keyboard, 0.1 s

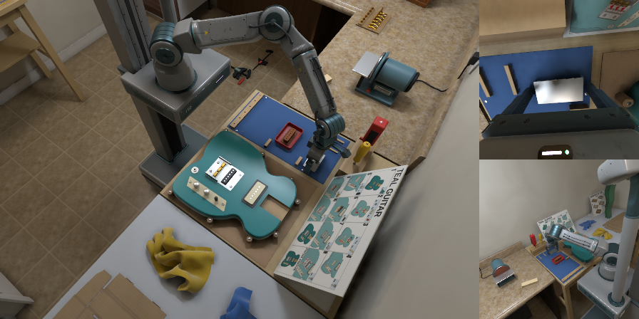R 298 975 550, 0 100 0, -59 0 -81, 110. Base. Camera 988, 1 87 49, 100 -1 0

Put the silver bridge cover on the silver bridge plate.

-
